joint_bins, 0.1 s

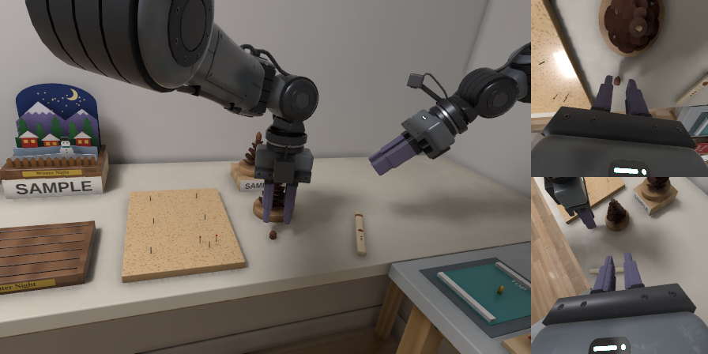R joints -17 34 -7 102 -55 -15 -169, 343 -195 136, 29 63 -72, 91 -42 0, 19. L joints 11 0 -37 69 -49 -79 -114, 343 1 43, -8 3 -100, -32 -95 0, 26. Torso joints 640. Base. Camera -144 221 354, 85 -33 -41, -32 -94 10

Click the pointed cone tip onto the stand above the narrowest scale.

128 128 128 128 128 128 128 53 130 129 125 125 131 132 128 70 128 128 128 128
